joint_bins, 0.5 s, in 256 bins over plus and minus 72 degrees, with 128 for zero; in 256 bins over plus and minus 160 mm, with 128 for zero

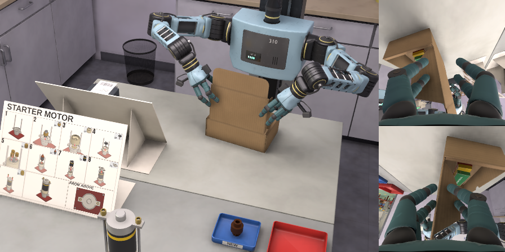R joints 106 42 -95 89 -51 68 33, 518 -61 167, 1 64 -77, -99 -11 -11, 17, tips 19 -16 131, 19 17 131, -19 33 131, -19 -18 132. L joints 89 46 -67 81 112 -90 -159, 540 162 172, 3 -55 -84, 95 -25 20, 50, tips 19 34 131, 19 -33 131, -19 -33 131, -19 33 131. Torso joints 600. Base. Camera 2009 495 1124, -76 -33 -56, -42 91 3

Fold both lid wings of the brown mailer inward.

123 131 128 131 136 117 129 0 128 134 126 128 118 124 128 113 125 128 138 124 128 128 128 128 128 128 128 114 128 128 128 128 128 128 128 128 129 128 128 128 128 128 128 128
